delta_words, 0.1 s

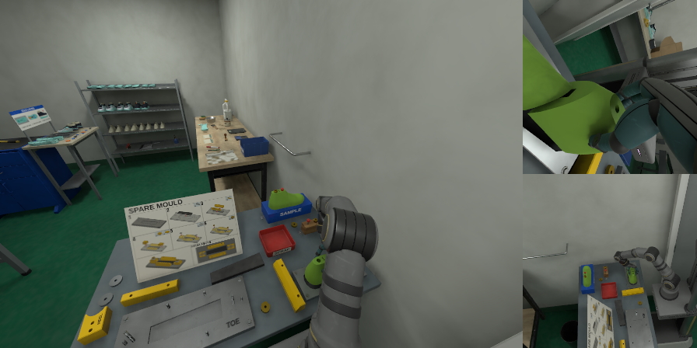R 222 611 382, -36 93 -12, 33 1 -94, 38, tips 12 13 104, 17 64 105, 3 63 105. Base. Camera 723, 0 51 86, 100 0 0

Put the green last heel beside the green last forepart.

R down 5 tipaway 0 close 15t502530491i500481495m500488497 B500500500
